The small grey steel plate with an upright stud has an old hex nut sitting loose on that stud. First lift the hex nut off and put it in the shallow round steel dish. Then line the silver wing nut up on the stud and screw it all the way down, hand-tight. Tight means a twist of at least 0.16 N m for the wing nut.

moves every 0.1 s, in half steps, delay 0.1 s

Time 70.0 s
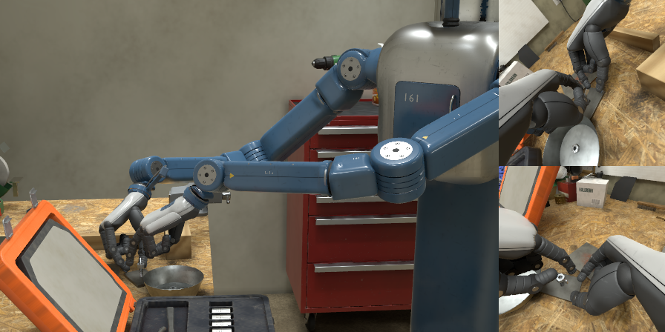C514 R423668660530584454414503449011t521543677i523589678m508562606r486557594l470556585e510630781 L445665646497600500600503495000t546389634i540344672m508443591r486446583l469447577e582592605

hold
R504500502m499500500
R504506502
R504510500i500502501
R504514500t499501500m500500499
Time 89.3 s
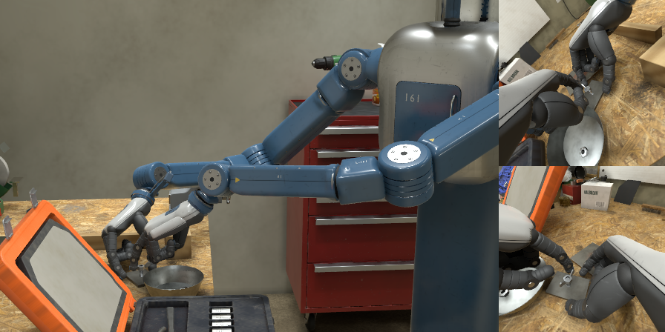C514 R426670656529583453415499447038t524524677i522606679m508562606r486557594l470556584e512633780 L449666642497600500600503495000t546389634i540344672m508443591r486446583l469447577e584593600

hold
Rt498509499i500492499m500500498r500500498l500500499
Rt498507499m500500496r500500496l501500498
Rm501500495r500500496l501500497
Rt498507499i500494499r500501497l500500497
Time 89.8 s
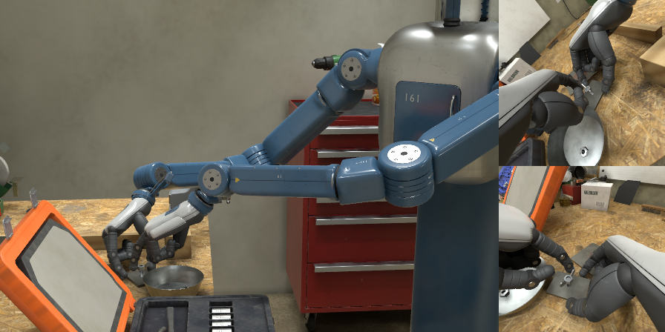C514 R426671656528583453415499447033t524528677i522603678m509562603r486557591l470556583e512633780 L449666641497600500600503495000t546389634i540344672m508443591r486446583l469447577e584593600

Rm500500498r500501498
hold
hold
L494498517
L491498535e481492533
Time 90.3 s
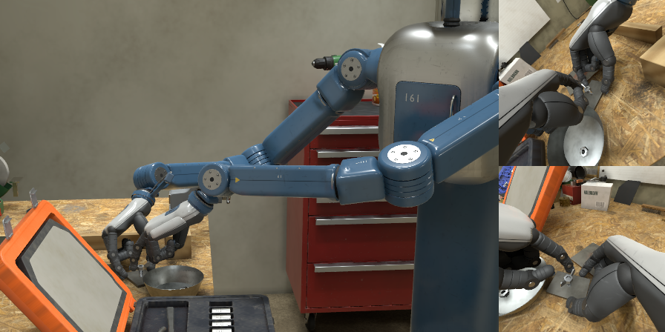C514 R426671656528583453415499447032t525529676i522603678m509562600r486558589l469556580e512633780 L448666641497600500600503495000t546389634i540344672m508443591r486446583l469447577e584593601

R506518501 L499498546i501499500
L513496543i502499500
R509518500 L528498535
L538500522i503501500
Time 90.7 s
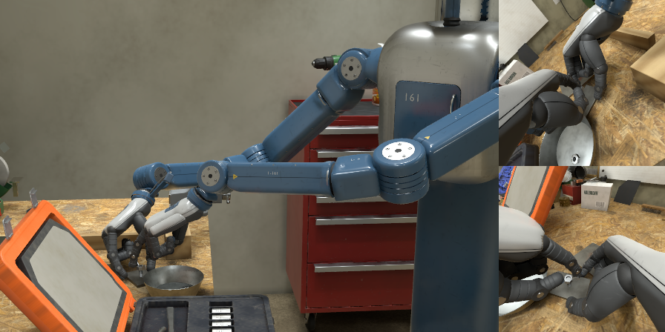C514 R425671656528583453415499447032t525529676i523602678m509562600r486558589l469556580e512633780 L448666649497600500600503496000t546389634i539343672m508443591r486446583l469447577e583593603

L545500503i502502501
L543500489i501503501
L533500471
L519500463i499504501
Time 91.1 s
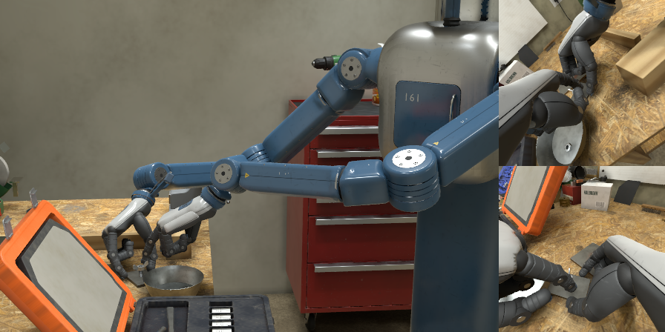C514 R426671656528583452415499447032t525529676i523603678m509562600r486558589l469556580e512633780 L457666650496600500600504495000t546389634i543342672m508443591r486446583l469447577e589596595

R508520501 L504500458i498503501e504490486
L490498458
L476498467
L463498479i497500501
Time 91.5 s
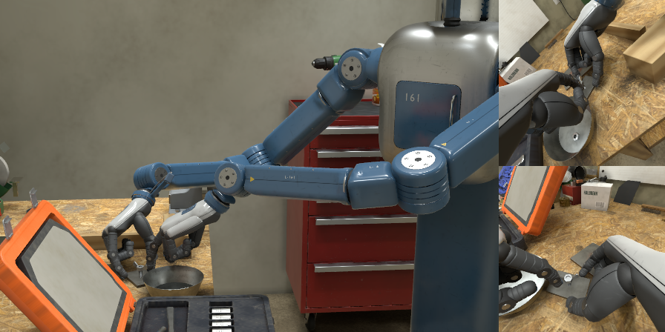C514 R426671656528583452415498447032t525529676i523603678m509562600r486558589l469556580e512633780 L458666643496600500600504494000t546389634i543346673m508443591r486446583l469447577e590595592

L460498497i497499500
L462496511i498498499
L470496528i499497499
R509518500 L480496539i501494498
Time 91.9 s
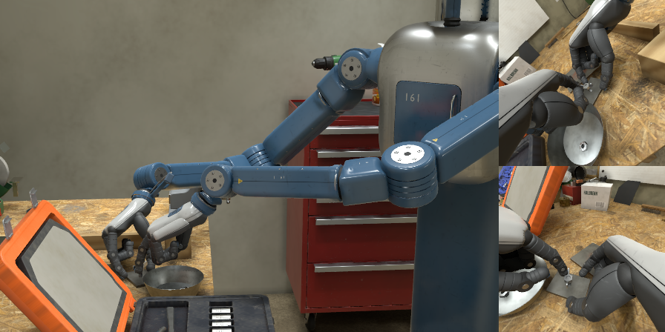C514 R426671656528583452415498447032t525529676i523603678m509562600r486558589l469556580e512633780 L450667641497600501600503494000t546389634i539349674m508443591r486446583l469447577e585593599

L498498543i502494498
L515498544i503495498
L531498534i503497499e507506490
L540500523e514506478
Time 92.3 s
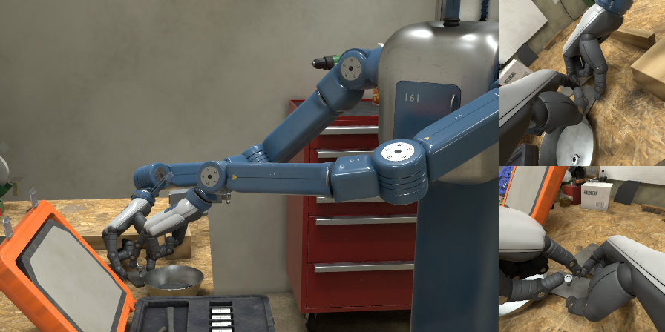C514 R426671656528583452415498447032t525529676i523603678m509562600r486558589l469556580e512633780 L448667649497600500600503495000t546389634i539342672m508443591r486446583l469447577e583593604

L543500502i502501500
L543500489
L533500471i501503501
R508520501 L522500462i499505502
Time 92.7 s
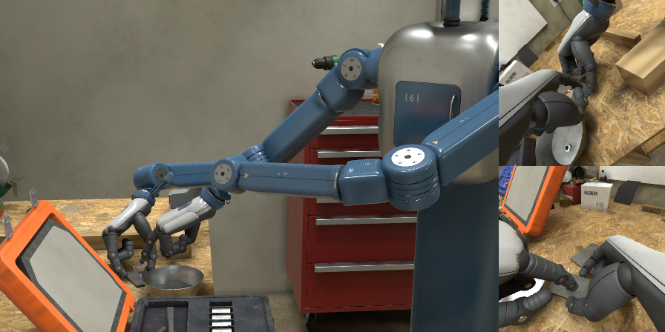C514 R426671656528583452415498447032t525529676i523603678m509562600r486558589l469556580e512633780 L456667651496600500600504495000t546389634i542339670m508443591r486446583l469447577e587595597

L504500458i498506502
L490500458i497506502
L475498469
L465498480
